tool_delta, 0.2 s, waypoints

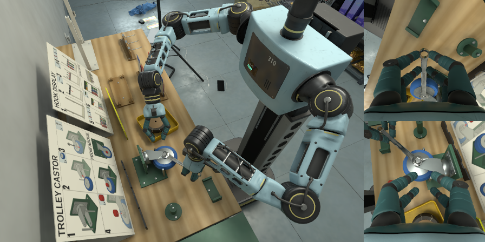R -91 748 466, 12 76 -64, -98 0 -17, 24, tips 18 -20 131, 19 20 131, -19 20 131, -19 -19 131. L 49 774 331, -1 100 0, -54 -1 -84, 13, tips 19 14 131, 19 -15 131, -19 -13 131, -19 11 130. Base. Camera 1672, 0 81 59, 100 -1 0

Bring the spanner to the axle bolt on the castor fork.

R500500500500500500499i500500500m500499499r500500500 L498508500500500506487t500490496i500516493m500516493r500485493 B500500500
